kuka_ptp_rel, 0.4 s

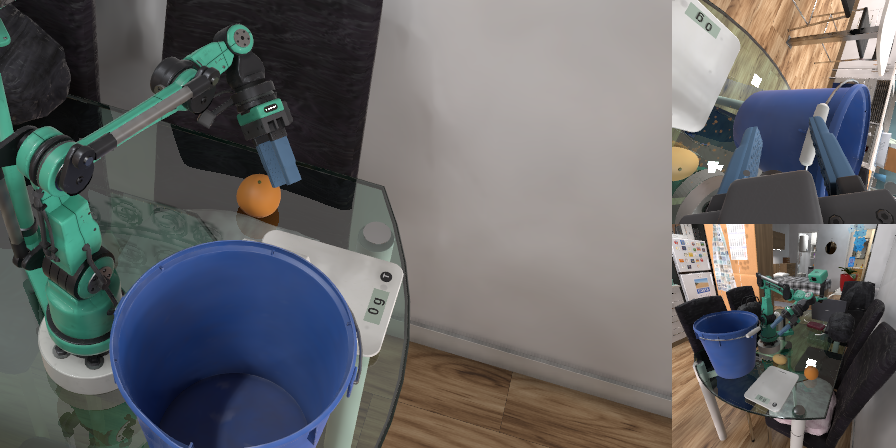R joints -24 -2 98 -49 107 12, 272 -20 263, 4 -78 -63, 6 -63 78, 40. Camera -155 -771 1275, 35 51 -79, 88 -48 8

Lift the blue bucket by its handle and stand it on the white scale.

PTP_REL {A1 -1.95, A2 2.54, A3 18.43, A4 -16.88, A5 4.37, A6 -5.28}
